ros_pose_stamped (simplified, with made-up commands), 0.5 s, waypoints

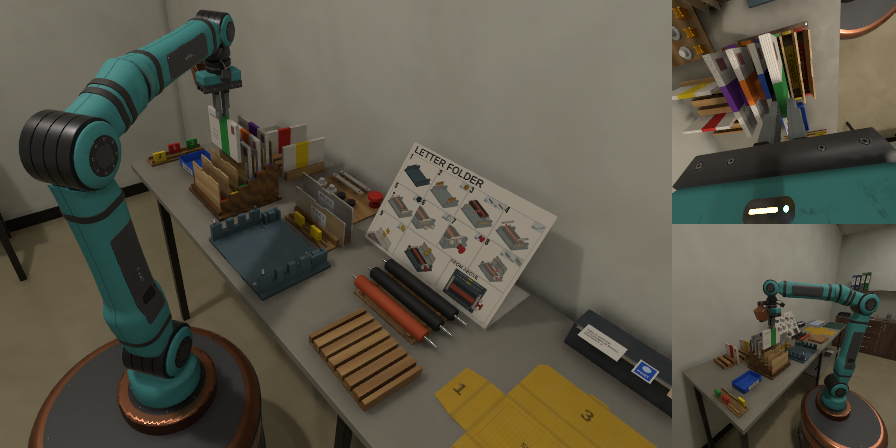R 456 259 277, 0 0 -100, -100 8 0, 10. Camera -162 -809 802, 58 56 -59, 72 -69 6
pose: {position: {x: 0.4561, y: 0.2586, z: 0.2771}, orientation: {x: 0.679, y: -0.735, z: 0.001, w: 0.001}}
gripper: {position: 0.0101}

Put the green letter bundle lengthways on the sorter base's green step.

pose: {position: {x: 0.4585, y: 0.2585, z: 0.2417}, orientation: {x: 0.678, y: -0.735, z: 0.001, w: 0.000}}
gripper: {position: 0.0000}
